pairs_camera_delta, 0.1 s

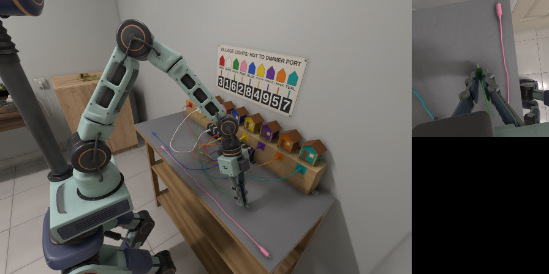R 129 223 687, 22 93 29, -70 36 -62, 11. Base. Camera 598, 2 -85 -53

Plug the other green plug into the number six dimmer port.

position x=-11 y=-38 z=+13 rotation rx=-0.3 ry=-7.0 rz=-4.4 grip=-11
